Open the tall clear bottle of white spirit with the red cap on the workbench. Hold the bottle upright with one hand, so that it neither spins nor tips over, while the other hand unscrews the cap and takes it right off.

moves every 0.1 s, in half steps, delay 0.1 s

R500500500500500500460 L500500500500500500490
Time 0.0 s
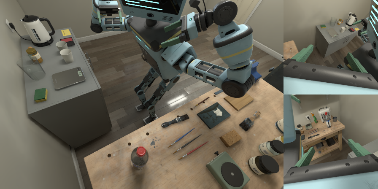C553 R464593448520544413403499477110e421633525 L531571381420556519520496598110e616600345

R498502496503506497460 L508504488500500494500
R497504492508514494460 L518510468500502487500
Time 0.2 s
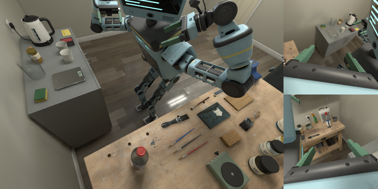C553 R464594448519545413402500479091e421632525 L532571380420558519520496598100e616600345

R496504486513520491471 L530520441500504479500
R496506483516522488500 L539526418499504470500
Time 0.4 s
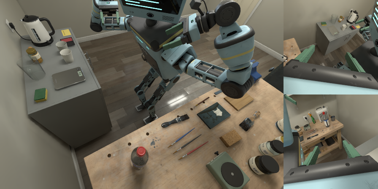C553 R464594447515547413401502484070e421631525 L534572376424561520521495598100e616601344

R496506483516524488500 L541530406499502467500
R495506485516524488500 L540534405498502469500
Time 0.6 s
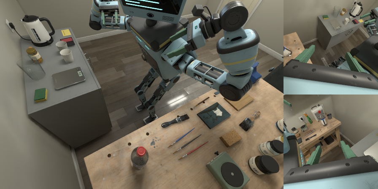C553 R463595445509553416401509496062e420624523 L539576364433572521521492597100e613603342

R495506488515522489500 L532532414498502475500
R496506489512518492500 L521526430499500483500
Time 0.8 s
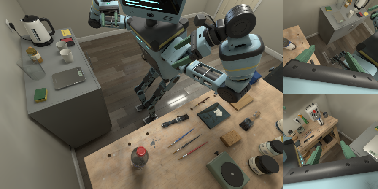C553 R463595444505557418401513503062e420622522 L542579357439577521522490597100e612604341

R498504490508514494500 L514524441499498489500
R498504493508514494500 L512524444498498490500e504508501
